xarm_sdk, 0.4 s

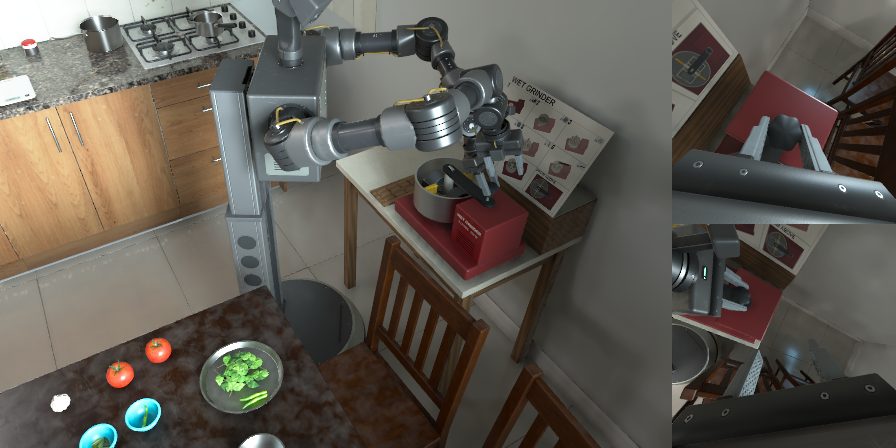R 627 -179 424, 37 8 -93, 89 -32 33, 63. L 634 -61 271, 42 -36 -84, -65 -76 1, 40. Base. Camera 239 -1383 1314, -4 74 -67, 100 5 -1
right.set_servo_cartesian([627.0, -179.4, 424.0, 160.5, -10.8, 73.9])
right.set_gripper_position(487)
left.set_servo_cartesian([633.8, -61.5, 270.5, 179.6, -33.2, -40.0])
left.set_gripper_position(313)
base.move(0.0, 0.0, 0.0)

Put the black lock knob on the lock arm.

left.set_servo_cartesian([633.1, -61.3, 261.3, 179.6, -33.2, -39.7])
left.set_gripper_position(235)
